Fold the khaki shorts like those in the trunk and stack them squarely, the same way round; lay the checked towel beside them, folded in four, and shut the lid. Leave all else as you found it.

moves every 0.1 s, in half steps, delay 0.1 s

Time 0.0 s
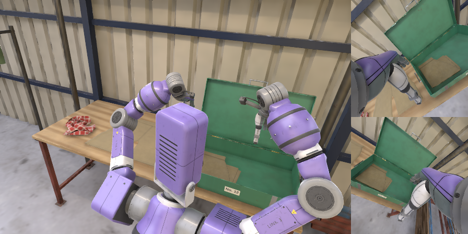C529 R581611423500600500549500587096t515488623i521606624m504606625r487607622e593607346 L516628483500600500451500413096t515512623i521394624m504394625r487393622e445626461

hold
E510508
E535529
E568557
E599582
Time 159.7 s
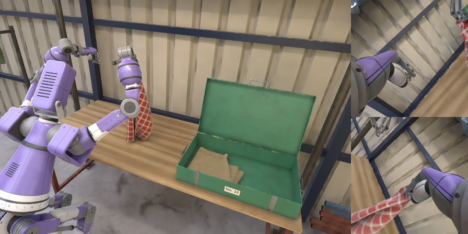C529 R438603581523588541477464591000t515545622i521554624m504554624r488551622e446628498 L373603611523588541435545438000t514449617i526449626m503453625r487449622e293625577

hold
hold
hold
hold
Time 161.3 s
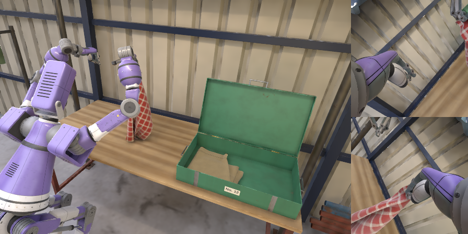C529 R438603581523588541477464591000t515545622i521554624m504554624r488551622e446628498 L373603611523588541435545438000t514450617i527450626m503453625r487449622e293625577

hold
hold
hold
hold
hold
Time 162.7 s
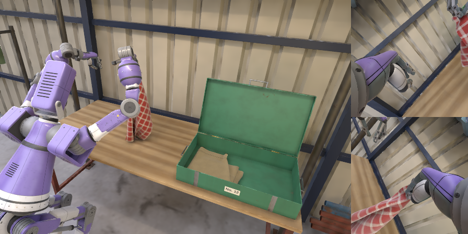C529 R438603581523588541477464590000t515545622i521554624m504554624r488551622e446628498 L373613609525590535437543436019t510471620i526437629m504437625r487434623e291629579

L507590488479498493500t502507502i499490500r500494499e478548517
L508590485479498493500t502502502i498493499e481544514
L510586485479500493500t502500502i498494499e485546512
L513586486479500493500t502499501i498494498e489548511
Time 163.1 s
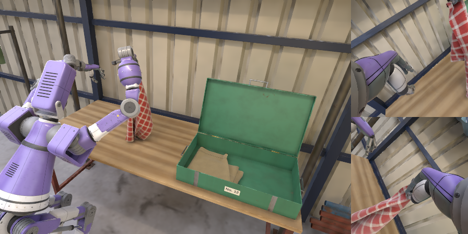C529 R438603581523588541477464590000t515545622i521554624m504554624r488551622e446628498 L376634606531593520440536429041t511482622i524427629m504426625r488426622e285643584

L515590486478500494500t502499501e489552511
L515586486479500493500t502499501i499497498e488550508
L517586485479500493500i499502498
L519588485478500494500
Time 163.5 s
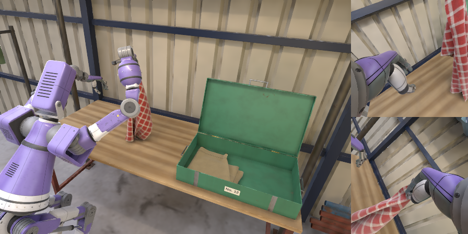C529 R438603581523588541477464591000t515545622i521554624m504554624r488551622e446628498 L379654602535593506441527423041t513481623i522424627m504426625r487426622e283654586

L520584484478500494500t501500501
L524586481479500491500
L524586483479498491500i499500499
L526586482481498493500e499550498
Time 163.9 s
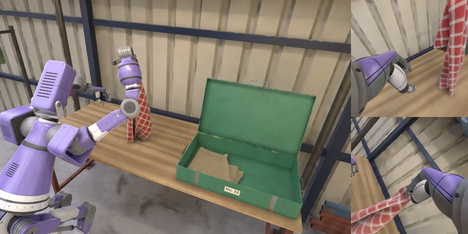C529 R438603581523588541477464591000t515545622i521554624m504554624r488551622e446628498 L384670598540591493443519420040t514481624i522426626m504426625r487426622e283663586

L530584479485498492500t501499500e503548497
L533582476485496492500e507552496
L535580476485496492500e513554494
L539578475485498490500e516554491
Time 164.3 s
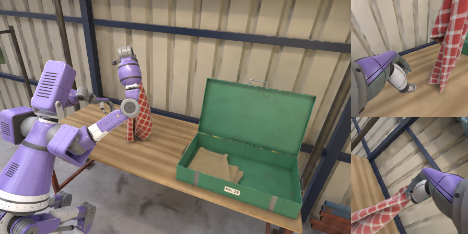C529 R438603581523588541477464591000t515545622i521554624m504554624r488551622e446628498 L391688593546587483446512417040t515481624i521426625m504426625r487426622e284674585

L541578474485498490500e520556490
L543576474485496492500e526554489
L546574471487496491500e529554486
L550570472487496489500
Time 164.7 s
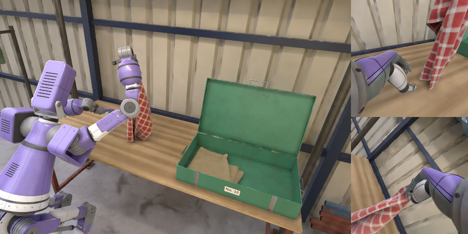C529 R438603581523588541477464591000t515545622i521554624m504554624r488551622e446628498 L401706586552581474448506415039t515480624i521426625m504426625r487426622e290689583

L550568472485496490500
L543558474487496491500
L530540481492498494500
L518522489495498497500
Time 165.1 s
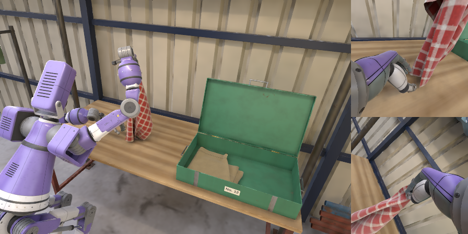C529 R438603581523588541477464591000t515545622i521554624m504554624r488551622e446628498 L410717581558575468450501413039t515480624i521426625m504426625r487426622e295697579

hold
hold
hold
hold
L504504499t500497500i500504500m500503500r500504500
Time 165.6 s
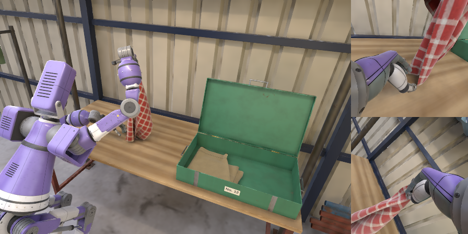C529 R438603581523588541477464591000t515545622i521554624m504554624r488551622e446628498 L411719580558574467451500413039t515480624i521426625m504426625r487426622e297700578

L509508495t500496500i500505500m500505500r500505500
L514514490t500496500i500505500r500505500
L516516489t500501500i500501500m500499500
L518516489t501491499i500505499m500502500
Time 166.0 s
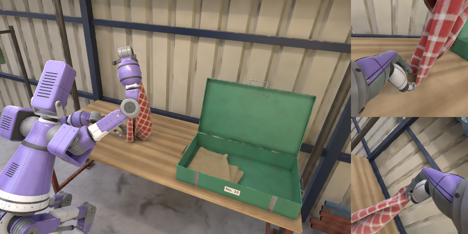C529 R438603581523588541477464591000t515545622i521554624m504554624r488551622e446628498 L414722578558574467451500413031t515477624i521431625m504430625r487431622e300702577

L518516489t500499500i500501500m500502500
L519514486t500494499i500504499e517504495
L519512486t499502500i500498500
L520512488
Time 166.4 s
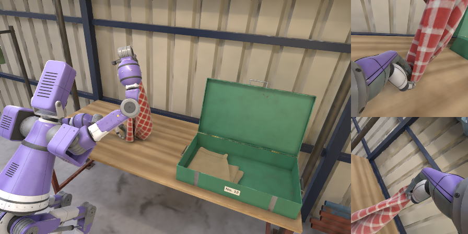C529 R438603581523588541477464591000t515545622i521554624m504554624r488551622e446628498 L418725576558574467451500413024t515472623i521434625m504432625r487431622e303703576

L520512488t500502501
L516508489t500501501
L512504492
hold
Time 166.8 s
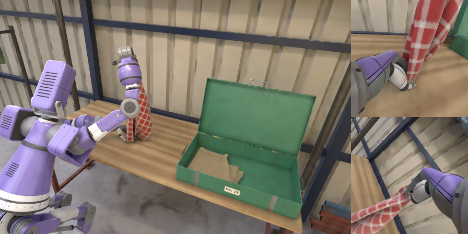C529 R438603581523588541477464591000t515545622i521554624m504554624r488551622e446628498 L421726574558574467451500413028t515475624i521432625m504432625r487431622e306704574

hold
hold
L503500497
L507500496
L505500496
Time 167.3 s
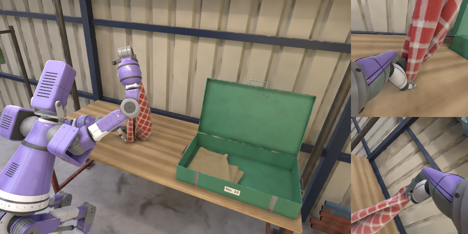C529 R438603581523588541477464591000t515545622i521554624m504554624r488551622e446628498 L422727573558574467451500413028t515475625i521432625m504432625r487431622e307704574

hold
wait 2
Lt500494500i500503501m500504501r500505500
hold
Lt500494500i500504500m500505500r500505500
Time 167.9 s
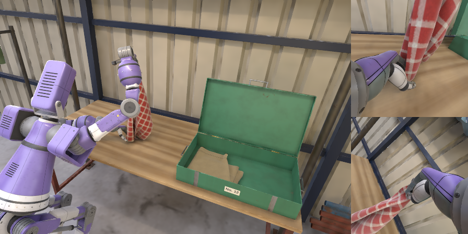C529 R438603581523588541477464591000t515545622i521554624m504554624r488551622e446628498 L423727573558574467451500413023t515472625i521433626m504434626r487434622e308705574

Lt500495500i500506500m500506500r500505500
Lt500495500i500506500m500506500r500505500
Lt500495500i500506500m500506500r500505500
Lt500495500i500506500m500506500r500505500
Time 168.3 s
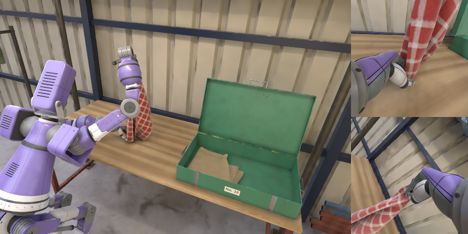C529 R438603581523588541477464591000t515545622i521554624m504554624r488551622e446628498 L423727573558574467451500413012t515466625i521439626m504440626r487439622e308705574

Lt500495500i500506500m500506500r500505500
Lt500495500i500506500m500506500r500505500
Lt500498499i500503499m500502499r500507500
Lt500491497i500506498m500504498r500508500
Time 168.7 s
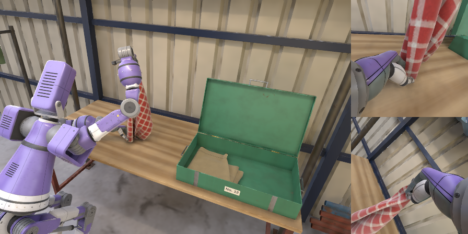C529 R438603581523588541477464591000t515545622i521554624m504554624r488551622e446628498 L423727573558574467451500413000t515461625i521446626m504447626r487446622e308705574

Lt501485495i499509497m500505497
Lt501483494i499511496m501506497
hold
hold
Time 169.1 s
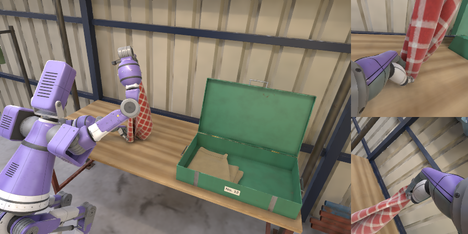C529 R438603581523588541477464591000t515545622i521554624m504554624r488551622e446628498 L423727573558574467451500413000t515460625i521446626m504447626r487453622e308705574

hold
hold
hold
hold
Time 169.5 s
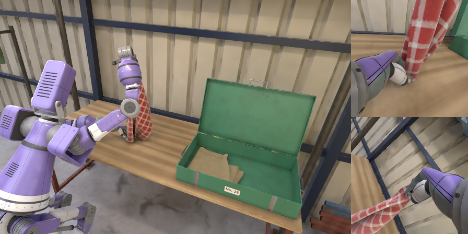C529 R438603581523588541477464591000t515545622i521554624m504554624r488551622e446628498 L423727573558574467451500413000t515460625i521446626m505447626r487454622e308705574

hold
hold
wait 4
R502500499 L491494507502500501500
R504502501 L481486514505500505500
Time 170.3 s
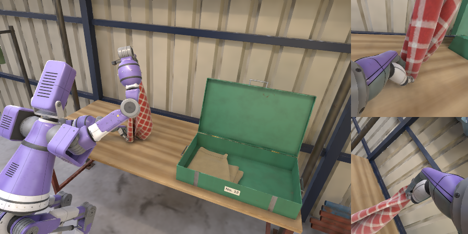C529 R438603581523588541477464591000t515545622i521554624m504554624r488551622e446628498 L422726573558575468451500413000t515460625i521446626m505447626r487454622e307704574

R506504500 L470478521508500508500
R510506499 L465474524509500510500
R510508499 L464470529510500512500e477464523
R510510499 L462468529510500512500e477460523
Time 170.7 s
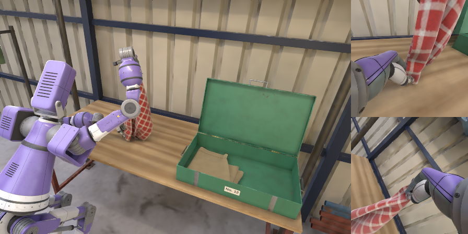C529 R440604581523588541477464590000t515545622i521554624m504554624r488551622e446629498 L416722578554579472451502413000t515460625i521446626m505447626r487454622e304701577

R511510501 L464468529511500509500e476464519
R513510501 L464468529509500510500
R512510499 L466468528509500510500
R512510499 L468466527508500508500
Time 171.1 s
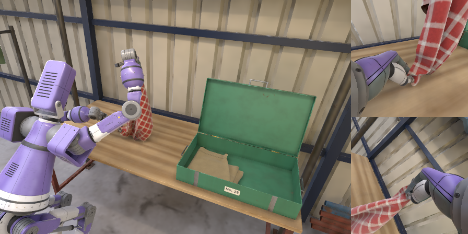C529 R442607581523588541477464591000t515545622i521554624m504554624r488551622e448631497 L408715584548585478451505413000t515460625i521446626m505447626r487454622e299693581

R512510499 L466466528508500508500
R511510501 L466466528508500508500
R513510501 L467466530508498508500
R513510501498500501500 L469466529509498510500
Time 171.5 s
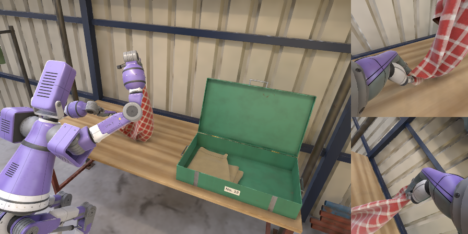C529 R445609581523588541477464590000t515545622i521554624m504554624r488551622e449633496 L400708591543589484451508413000t515460625i521446626m505447626r487454622e295687583

R515510500498498501500 L468466527509500510500
R515510500498498501500 L468466527508498508500e484462509
R515510500496498501500 L469464529508498508500e481464507
R515512500496498501500 L471466529508498508500
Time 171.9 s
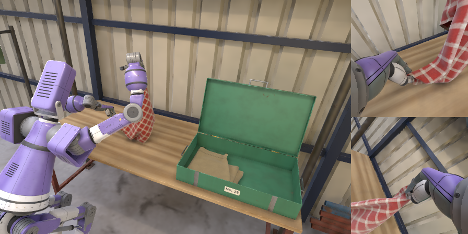C529 R448611581522589540476465591000t516545622i521554624m504554624r488551622e450634496 L393700597537593491452511413000t515460625i521446626m505447626r487454622e291680585

R515512500496498501500 L471464529508498508500
R515512500 L471464529507498509500
R515512500498498501500 L471462531507498509500
R515512500498498501500 L471464529508500508500
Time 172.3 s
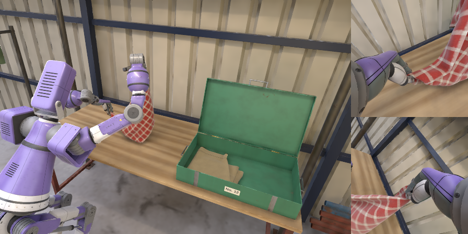C529 R451614581521590538475467591000t516545622i521554624m504554624r488551622e450635496 L386693604531595497452513413000t515460625i521446626m505447626r487454622e287674586

R516512500496498501500 L471464529508500508500
R515512500e502500493 L471464529508498508500
R515514502498498499500 L473462528508498508500
R516514500498498499500 L473462528508498508500
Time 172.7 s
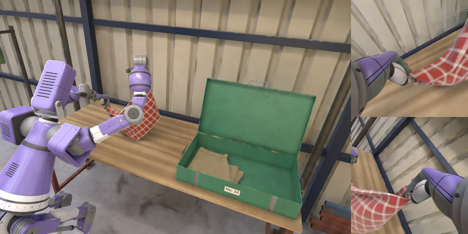C529 R455617581521591536474469592000t515545622i521554624m504554624r488551622e451636495 L379684611525597504452516414000t515460625i521446626m505447626r487454622e284668586

R516514500496498501500 L473460530508498508500
R515514500496498501500 L473460528508498508500e489470499
R513514503496498501500 L474460526508498508500e491466498
R515516502498496501500 L476460525508498508500
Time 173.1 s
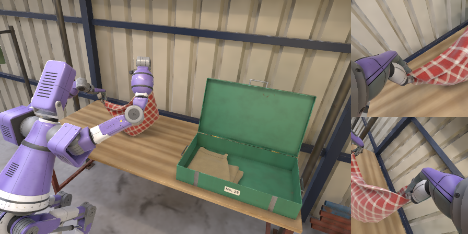C529 R457620581519592534473471592000t516545622i521554624m504554624r488551622e451637495 L374676617520598510452518414000t515460625i521446626m505447626r487454622e282663586

R515518502496496501500 L478458525509498510500
R515518502 L477456523511498509500
R511518503496500501500 L479454522510498508500
R511520503 L479454522508496506500
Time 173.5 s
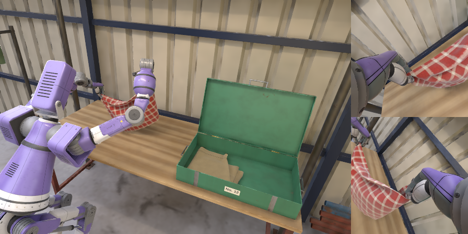C529 R461624582518593532471474592000t516545622i521554624m504554624r488551622e452638496 L368666623512598518452522415000t515460625i521446626m505448626r487454622e282656586

R511520503498500501500 L481454522508496506500
R513522503498500501500 L481454520510498508500
R511522503496500501500 L481452520510498508500
R511522503 L481452520510496508500
